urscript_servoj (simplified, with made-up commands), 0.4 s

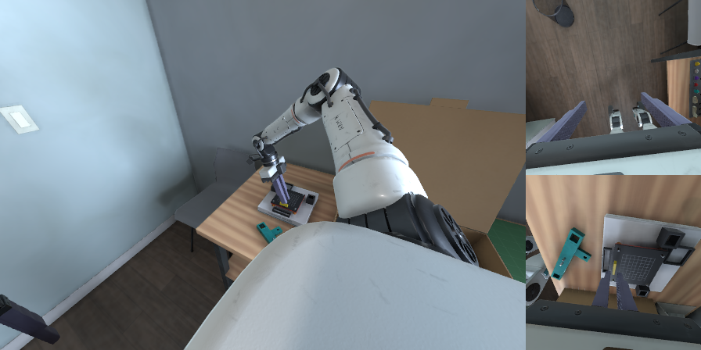R joints -49 121 0 75 -54 73 -14, 305 -593 99, -40 -1 -91, 1 -100 0, 15. L joints 85 25 -79 92 -94 99 -115, 479 95 192, 0 0 -100, 0 -100 0, 128. Torso joints 404. Base. Head -60 34. Camera 114 -77 591, 41 -72 -57, -87 -50 0
right: servoj([-0.8597, 2.1165, -0.0038, 1.3024, -0.9437, 1.2716, -0.2461])
right: rq_move(226)
left: servoj([1.4829, 0.4434, -1.3811, 1.5989, -1.6464, 1.7241, -1.9990])
left: rq_move(0)
set_torso([0.404])
set_base([0.000, 0.000, 0.0000])
set_head([-1.0513, 0.6012])

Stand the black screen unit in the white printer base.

right: servoj([-0.3196, 2.1225, -0.5286, 1.6158, -0.9106, 1.1660, -0.1049])
right: rq_move(80)
set_base([0.000, 0.000, -0.0001])
set_head([-1.0492, 0.6012])
